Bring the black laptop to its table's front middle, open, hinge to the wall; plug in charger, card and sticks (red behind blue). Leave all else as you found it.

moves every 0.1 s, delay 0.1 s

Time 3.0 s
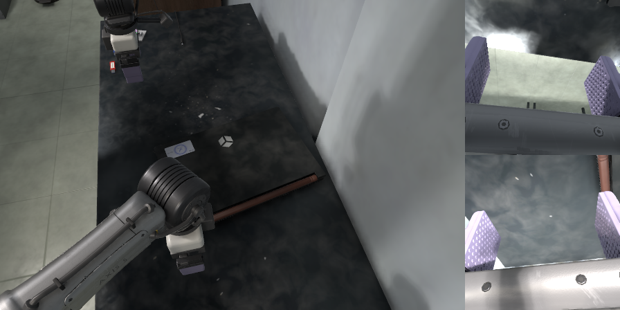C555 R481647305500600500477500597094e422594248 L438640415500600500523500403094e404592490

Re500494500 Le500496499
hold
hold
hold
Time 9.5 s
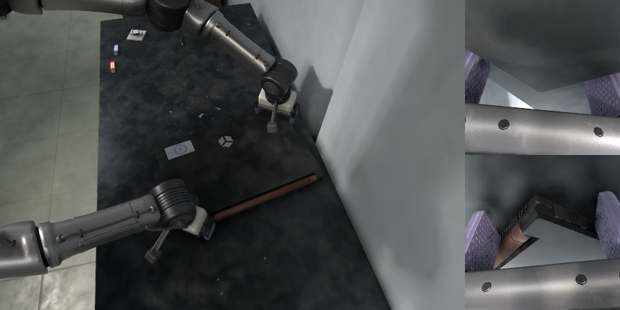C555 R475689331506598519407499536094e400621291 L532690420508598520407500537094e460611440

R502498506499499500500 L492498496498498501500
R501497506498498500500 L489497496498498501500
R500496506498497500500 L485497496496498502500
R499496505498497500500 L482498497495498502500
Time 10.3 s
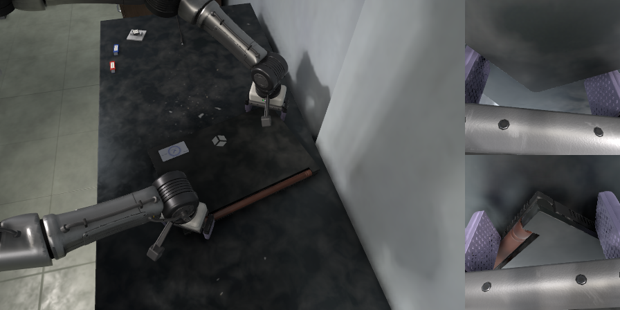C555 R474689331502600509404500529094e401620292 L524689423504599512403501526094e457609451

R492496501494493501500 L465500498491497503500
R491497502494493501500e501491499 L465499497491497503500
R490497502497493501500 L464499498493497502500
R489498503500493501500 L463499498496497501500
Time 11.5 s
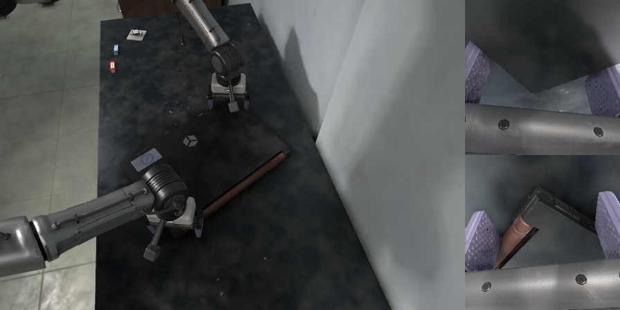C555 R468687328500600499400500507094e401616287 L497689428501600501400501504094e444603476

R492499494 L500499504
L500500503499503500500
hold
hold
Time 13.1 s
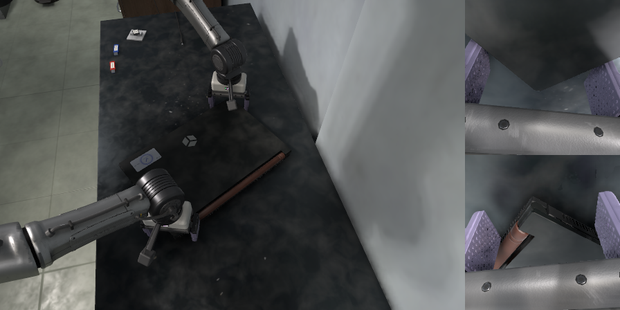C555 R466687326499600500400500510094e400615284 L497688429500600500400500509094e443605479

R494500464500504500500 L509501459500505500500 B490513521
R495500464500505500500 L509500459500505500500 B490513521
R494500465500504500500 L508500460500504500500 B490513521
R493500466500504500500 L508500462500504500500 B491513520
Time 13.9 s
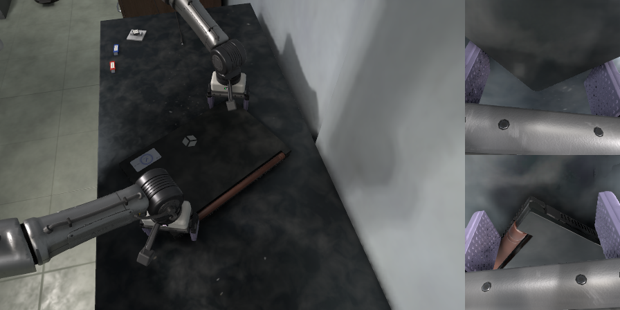C555 R465687326500600500400500510094e400614286 L497689429500600500400500509094e442610480

R497501486 L503500484500502500500 B496506508
R498501492500501500500 L502500491 B497504505
hold
hold
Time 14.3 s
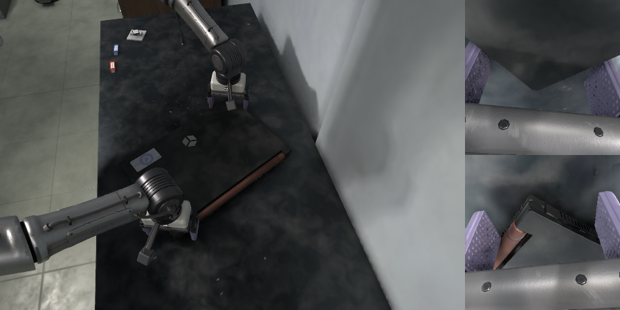C555 R465687327500600500400500509094e399613287 L496689429500600500400500510094e441611480

R501500499 L501500499
R503504500 L501503500
R504509501500499500500 L502505499500499500500
R504509505 L501505497
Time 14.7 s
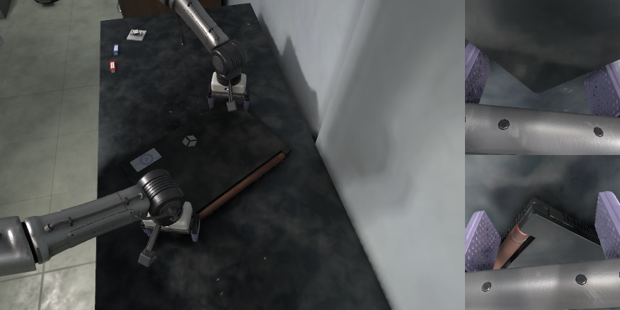C555 R466688326500600500400500509094e400613287 L497689429500600500400500509094e441612480

R504505506 L500502495
R502500506500499500500 L497500495500499500500
R500498505500498500500 L494498496
R499496504 L490497495499498500500
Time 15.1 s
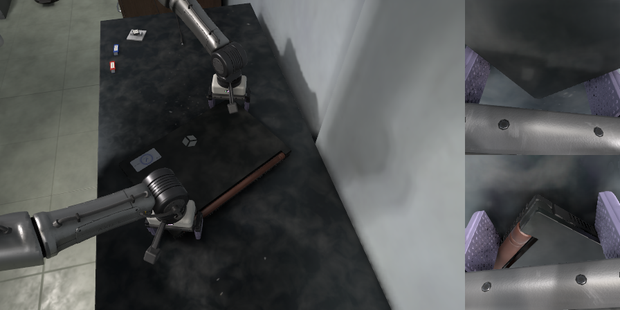C555 R467690328500600500400500508094e401615290 L497690428500600500400500507094e441612479

R499496505500497499500 L486496495499498500500
R499496505501496499500 L483496496499498500500
R498496505501495500500 L480497497499498500500
R498497505501494500500 L475498498499497500500
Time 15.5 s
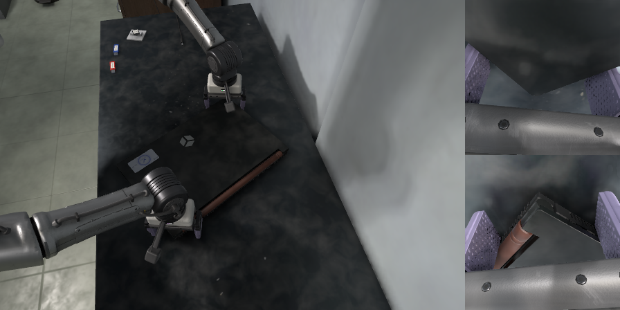C555 R467689328500600499400500504094e401615290 L493689429500600501400500501094e440612482

R498498505501493500500 L471498499499496500500
R498498506501492500500 L466499499498495500500
R498498506501491500500 L463499500498495501500
R501498507501490500500 L460499501499494501500e490495520
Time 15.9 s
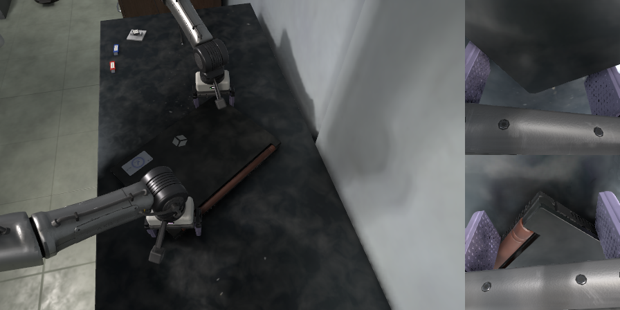C555 R467689328500600499400500494094e400614289 L484689431501600501400501490094e437611489

R504499509501489500500 L460499501499493501500e490495519
R508499511501488500500 L461499501499492500500e489497519
R512498514501488501500 L462499502498491500500e488498519
R515498517501487500500 L461499503498491500500
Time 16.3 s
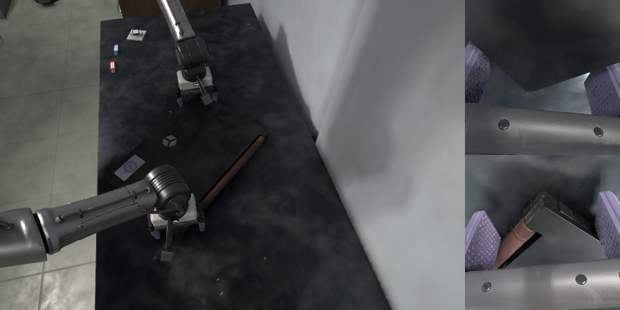C555 R469689329500600499403500478094e402614291 L470689434501600501403501475094e433610497

R517497520501487500500 L463498503499491500500
R517497522502488500500 L463498502499490501500
R515497524502489500500 L463498501499490501500
R512496525501490500500 L464498499499491500500
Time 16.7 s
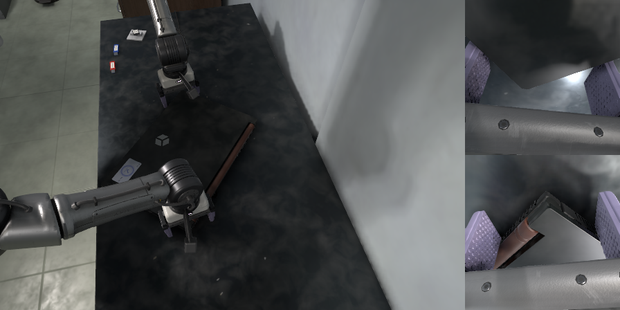C555 R475689333500600499409499459094e405615300 L457689437500600501410501457094e427609504

R511496527501490500500 L462498498499491500500
R508496527500490499500 L462498497500492501500
R507495528499490498500 L462497496501492502500
R504495528498491498500 L463497495501493503500
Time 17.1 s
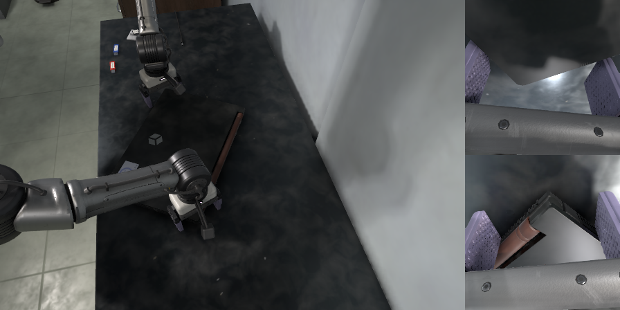C555 R479689339502600497418500443094e408616307 L443689438499600503419501442094e423610509

R503495529499491499500 L464497493501493503500e500503499
R501496530499491499500 L464497492502493503500e502504497
R500496530499491498500 L465496491502493502500e503504496
R498496530498491498500e506494515 L466496490501493502500
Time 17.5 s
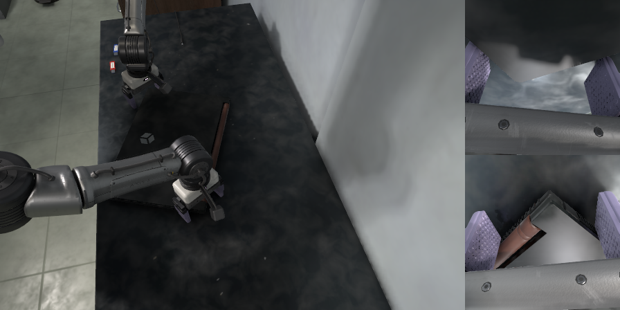C555 R481688345506600494426500432094e409615312 L431688438495600506428501431094e421611510

R499496532499491498500e505494516 L467496489501493502500
R500495535499490498500 L468495489501493503500
R501496538499489498500 L470495489501492503500
R503497539499490498500 L475496489501492503500
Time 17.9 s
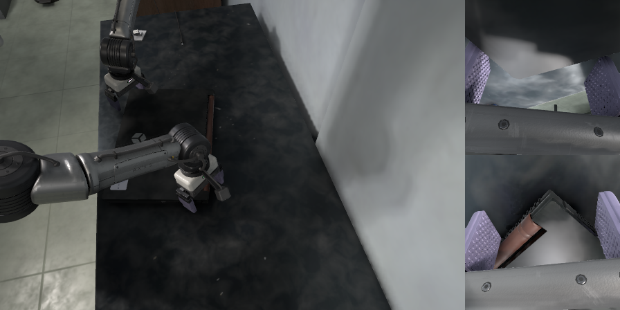C555 R482688352513599490440500420094e411614317 L416688436488599509441500419094e421614509

R505497540500491498500 L479497490501493503500
R504497538501493499500 L485497492500495502500
R503497535502495500500 L490497493499497501500
R500497531502497500500 L494496493499499501500
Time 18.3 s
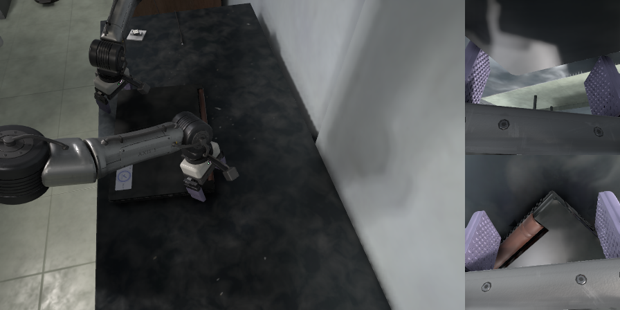C555 R485687359518598488451498413094e412614325 L408688435483598510453501412094e421617508

R498498526 L497497495
R497498515503505500500 L499498503499506500500
R497498505503509501500 L499498510499510499500
R497499503503509501500 L500498511
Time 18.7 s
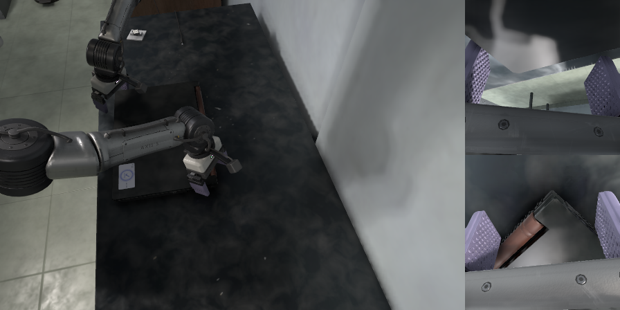C555 R487687363520597489454499411094e412614329 L406687435481598510454500411094e421617508

hold
hold
hold
L498500502500501500500
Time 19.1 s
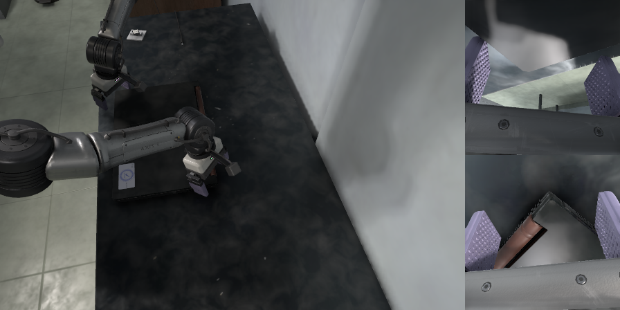C555 R487686363519598489450500413094e412614328 L406687437482598511449500414094e420616510

R497499504 L499499502
R498493498 L505492503
R499485492 L511484504
R502477490 L511479504
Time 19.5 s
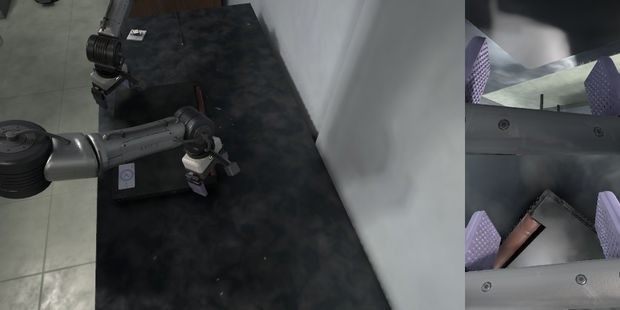C555 R486685362518598490449500414094e412614327 L407685437483598511449500414094e420615510

R503477493e503483490 L507479501
R501485497 L503485500
R499495500
hold
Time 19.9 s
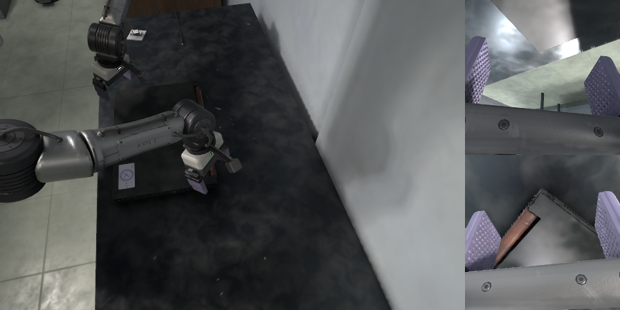C555 R487678360518598490449500414094e413608322 L410677438483598511449500414094e419611512

hold
B500501501
B498503509
B495508524
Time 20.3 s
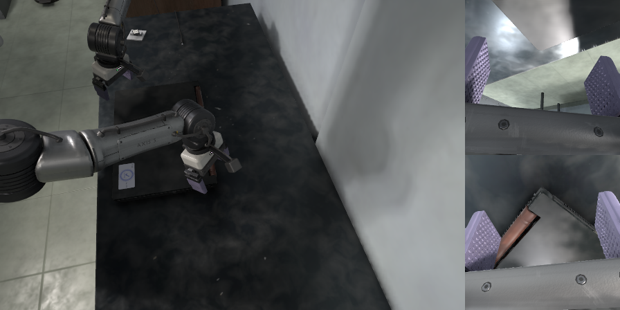C555 R487677360518598490449500414094e413608322 L410678438483598511449500414094e419611512

B492514542
B489520556
B488524566
B489527571
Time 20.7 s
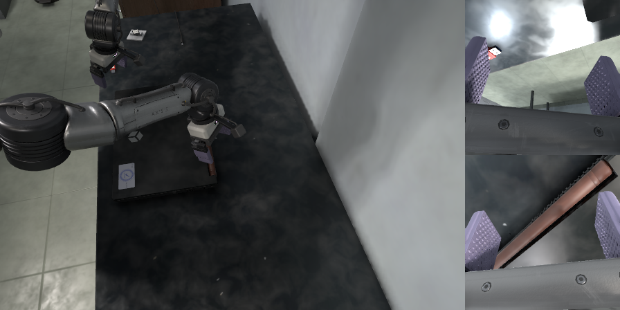C555 R488677387519598492460500408094e418608337 L402678455481598509460501408094e405611526

R500500499 B490527572
L500500500 B491525567
B493522558
B496517544
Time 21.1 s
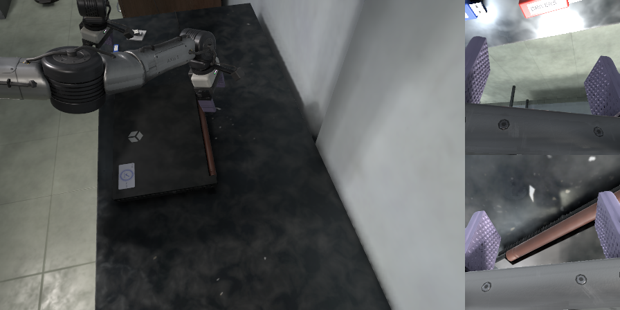C555 R486677426520598496477500403094e426608368 L389677478480598505477501403094e376611551

B499510528
hold
hold
hold
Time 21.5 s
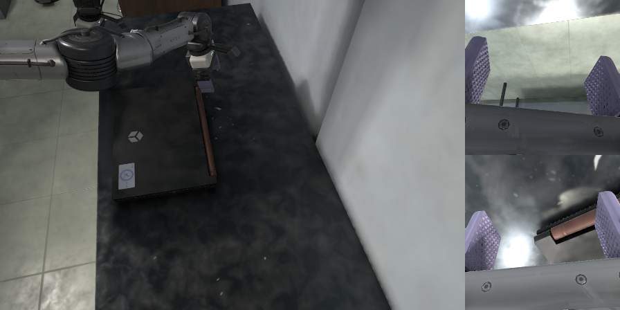C555 R483677445521598497486500401094e429608382 L381677488480598503486500401094e361611560

hold
hold
hold
hold
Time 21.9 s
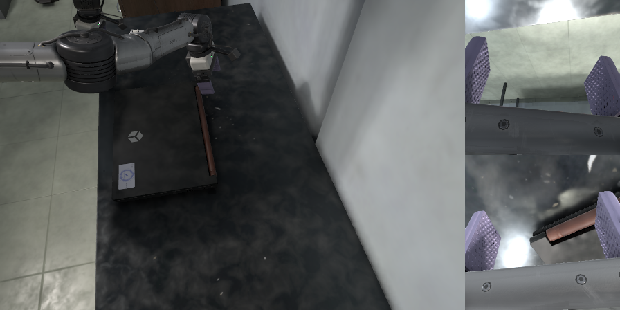C555 R483677445521598497485500401094e429608381 L381678487480598503485500401094e362611559

hold
hold
hold
R496500489502503502500 L503500498499502499500
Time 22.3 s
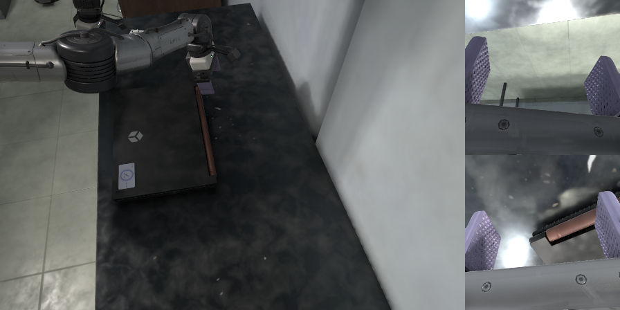C555 R483678444521598497485500401094e429608381 L381678487480598503485500401094e362611559

R490501476503508503500 L506501494498505498500
R485501458505513506500 L511501489496509496500
R480501447507517508500 L516501485494513494500
R477501439509519509500e502497423 L521501483492517492500
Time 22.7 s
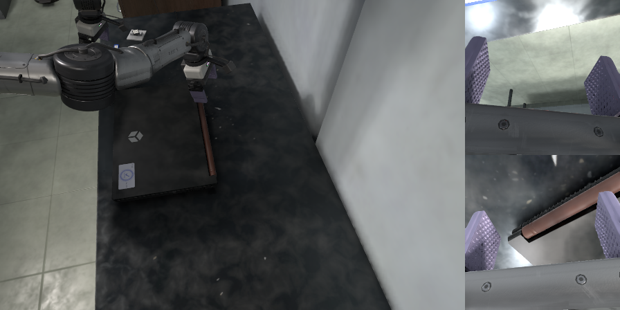C555 R478678433515599500473504404094e431608369 L385678485484599501476497403094e364611558

R474502437509520509500 L525502479491520491500
R474502436509521510500 L527502477490523490500
R475502437509521510500 L528501475490524489500
R475502438509520510500 L529501475490524489500
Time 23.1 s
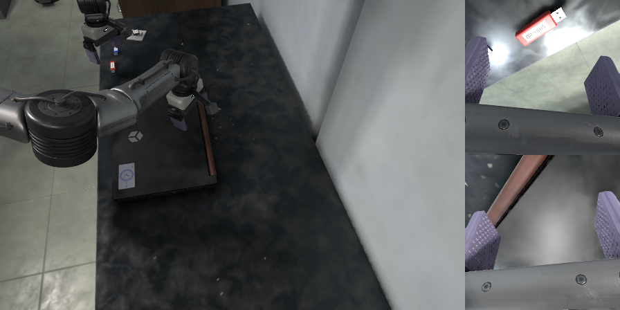C555 R470678411505599509449510415094e430607338 L393678477494600493452491413094e369613555

R475502438509520510500e472500434 L529501475489524489500
R475501437509520510500e467498436 L528501475489524489500
R476501437509520510500e462498439 L528501475489524489500
R476501438509520510500e458500444 L528501474489524489500
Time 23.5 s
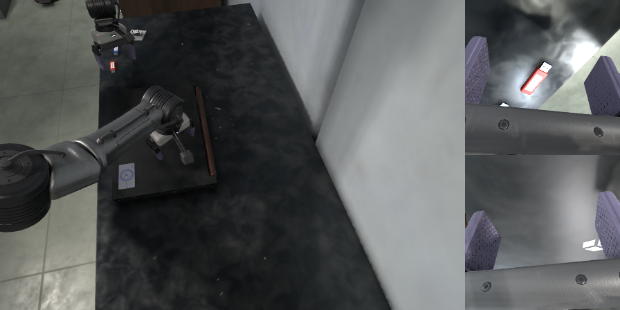C555 R459679382496597523423511437094e419608310 L407679466506597476421490439094e375615552

R476501438509520510500e455498448 L527501475489523489500
R477501439509520509500e453496453 L524501477490521490500
R477502440509520509500e452495458 L521502480492519491500
R478505446508518509500e457495467 L516508483494515493500
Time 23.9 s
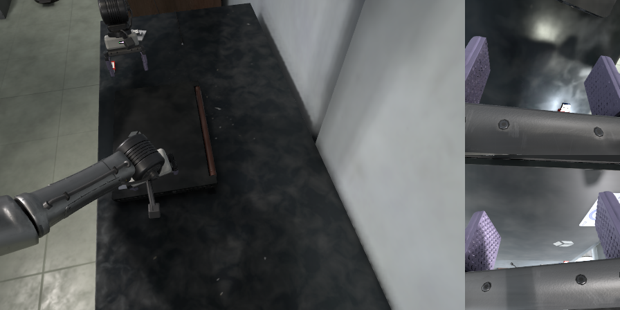C555 R450679360492593536409507460094e401607288 L417679457509592461406495465094e381616547

R481511456507515507500e465497476 L511514486496510495500
R487517476504509504500 L505517490497505498500
R493520494501504502500 L501516494
R498514503 L500510499500500500500
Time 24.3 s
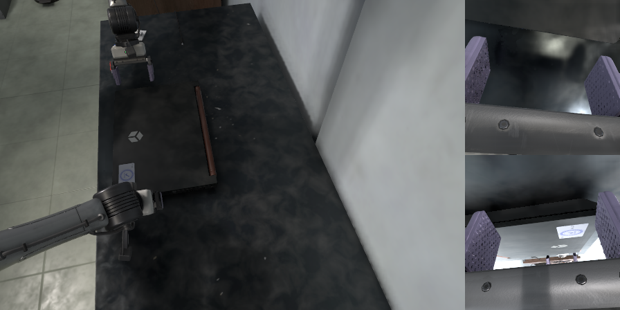C555 R443683341491588546402501481094e387606278 L422684450509588454402500481094e385619543

hold
L500500500
hold
hold
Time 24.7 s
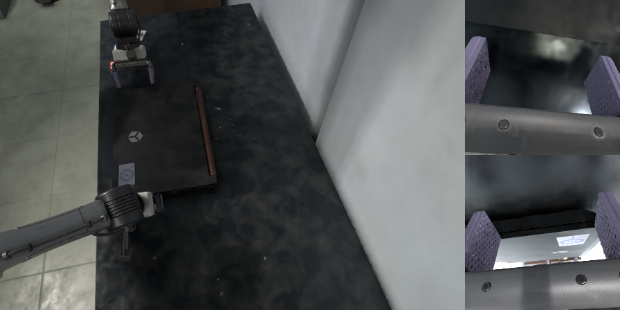C555 R442687342491588546402500481094e388608278 L421687450509588454402500481094e385621542

hold
hold
R501500501
hold
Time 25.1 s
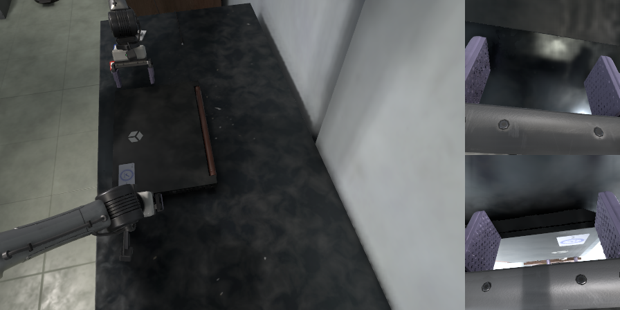C555 R442687342491588546402500481094e388608278 L421687450509588454402500481094e385621542

hold
hold
R499502503 L500502496
R499504506501500501500 L500503492
R498504508 L501504491e507502493
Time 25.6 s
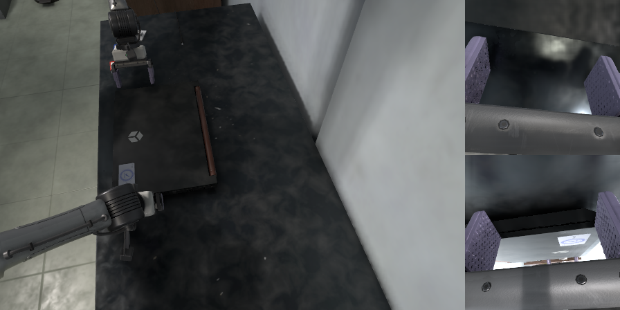C555 R442687343491588546402500481094e388608279 L421687450509588454402500481094e385621542

R499503506500500500500 L501503493
R499503505 L501503495
R499503506 L500503494
R498503507 L500502493
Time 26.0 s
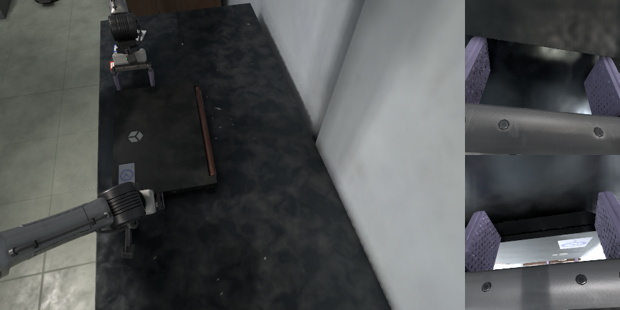C555 R442688344491589546402500481094e389609279 L422688448509589454402500481094e387622540

R498503509 L501502492
R497502512501501503500 L501502489499499502500
R496501515500502505500 L501501485498498504500
R495499516500503509500 L501499484497498507500
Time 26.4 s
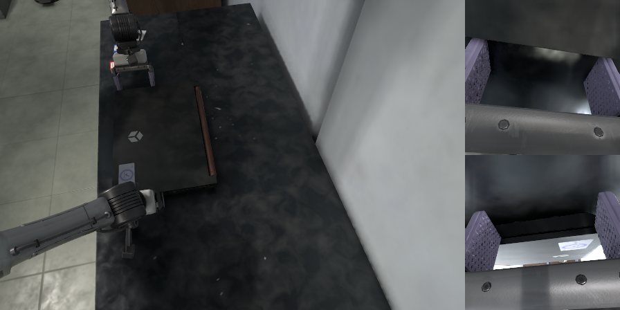C555 R442689344491589545402499481094e389609280 L422689448508589455402499481094e387622540

R494497516500503512500 L500497484496498510500
R494495516500503516500 L500495484495497513500
R494494516500503519500 L500494484494497516500
R493493516500504521500 L499492484494497518500
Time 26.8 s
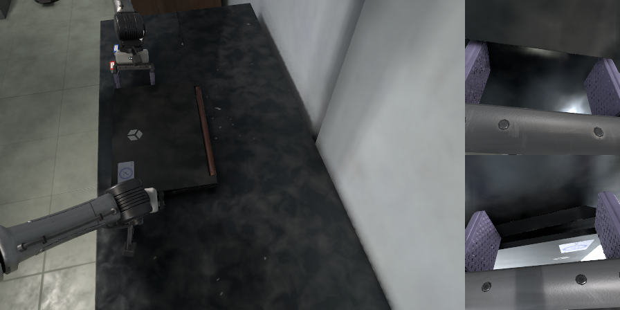C555 R442687344481589542403489481094e392609281 L422687448497589454403487481094e389621539

R493492516499504522500 L499492484494497519500
R493492516499504522500e521502517 L499492483494497519500
R493492516499504522500 L499492483494497519500
R494492516499504520500 L498492483494496518500
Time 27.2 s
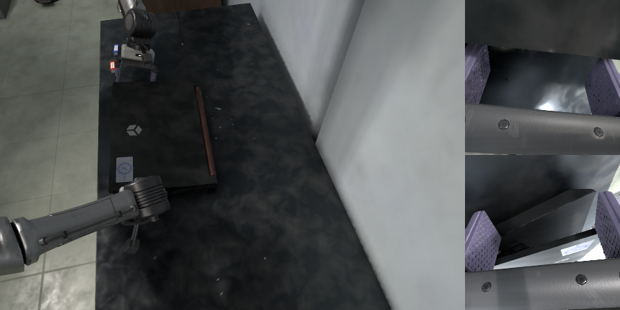C555 R441684344463584539407467482094e398609286 L421684448479584450408466482094e391621537

R494493516499504518500 L498492483494496516500
R495496516500504513500 L498494483495496511500
R495498516
hold
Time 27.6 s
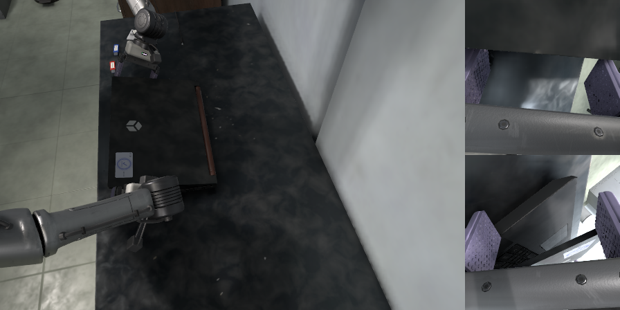C555 R440681344444575536417446484094e403610291 L421682447462575446417446483094e392623535

L499499483498497503500
hold
hold
R495498506500503502500 L495497495499496501500e499497502
R493496496500503501500 L492496506500496499500e493492511
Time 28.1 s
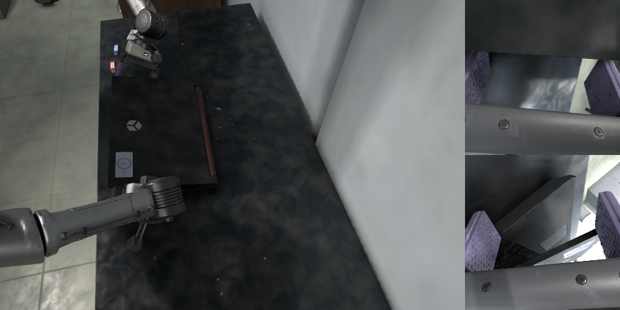C555 R440681344444574536418446484094e403610291 L421681447461574446418446484094e392623535

R485498489500503492500 L491493512504498491500
R478502485500501482500 L493493515510500481500
R470506488500500474500 L494491512514502473500
R467507491500499469500 L495491510517502469500
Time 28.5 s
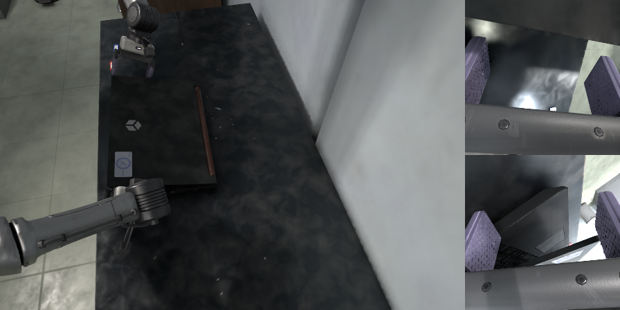C555 R435681341454580537411456485094e395607283 L418679451473582450411458480094e389617540

R466507494500498466500 L497489509517502467500
R466506497499498466500 L497488507517502468500
R472505506496499471500 L498489501516501472500
R478505513493501476500 L500491494515499477500
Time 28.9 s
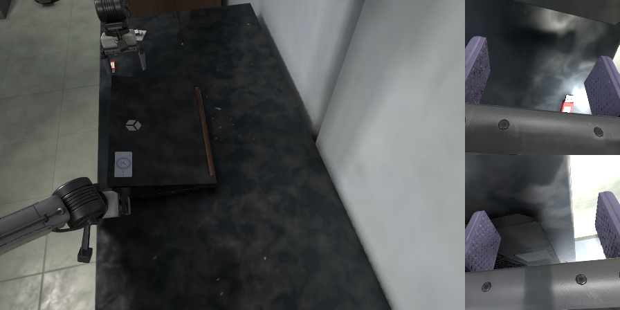C555 R422684338494593536402500483094e374602270 L416675455512595472402506479094e388611544

R484505518492501479500 L502492489514498479500
R487505524490502481500 L502492481515497480500
R487506534487503483500 L500493471516495480500
R492507540486505485500e537534521 L501494462515494482500e542519429
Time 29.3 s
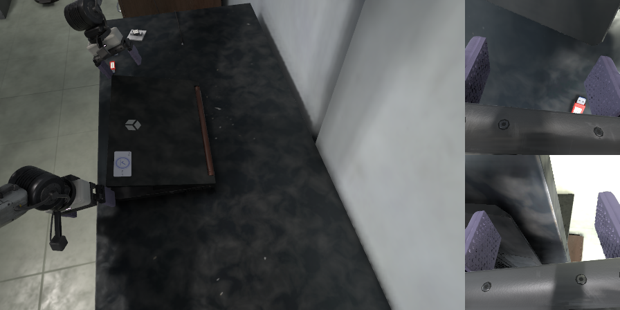C555 R414686344523594526406528483094e369603269 L416671450541591493410540481094e396615534

R500508537489505488500 L506495448512496487500e539517420
R504510531493503492500 L511496435508497492500e531515418
R505513522496501496500 L512498430e521512423
R504515515 L512499433501500499500e514506432
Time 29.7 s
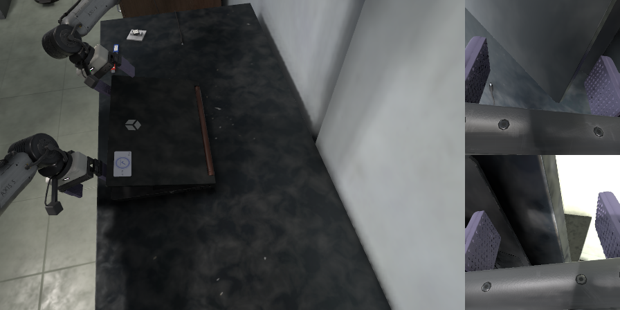C555 R412689359540591510411541483094e383617279 L418669430558581511421559484094e411623504

R503516508 L514497441e509501443
R501517504 L517491453
L520481472499500502500
L522470489499500503500
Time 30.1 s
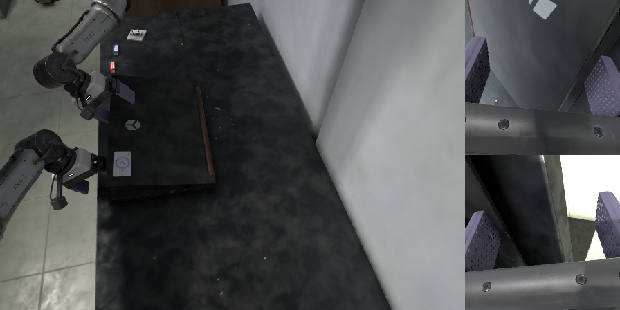C555 R413692362545589509413546483094e387622283 L424667404559580512422560485094e416624479

L524459501499500504500e513462503
L532448505498500504500e514452509
L539446507498500504500e510458512
L543451509498499504500e506467513
